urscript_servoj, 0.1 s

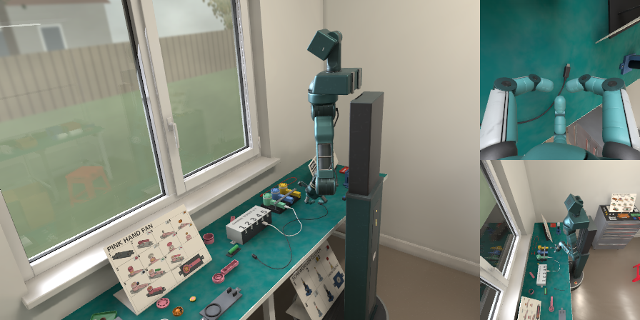R joints 66 -30 115 28 -74 51, 194 -185 810, 8 -55 -83, -67 -65 36, 24, tips 0 -20 137, 17 10 136, -18 10 137. Torso joints 764. Base. Camera -493 1473 1803, 55 -75 -37, -83 -55 -10
servoj([1.1468, -0.5309, 2.0117, 0.4889, -1.2841, 0.8912])
rq_move(214)
set_thumb([0.000, -0.020, 0.137])
set_index([0.017, 0.010, 0.136])
set_middle([-0.018, 0.010, 0.137])
set_torso([0.764])
set_base([0.000, 0.000, 0.0000])

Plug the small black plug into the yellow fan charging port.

servoj([1.1905, -0.5213, 2.0020, 0.5724, -1.2382, 1.1129])
rq_move(213)
set_thumb([0.000, -0.021, 0.137])
set_index([0.017, 0.010, 0.137])
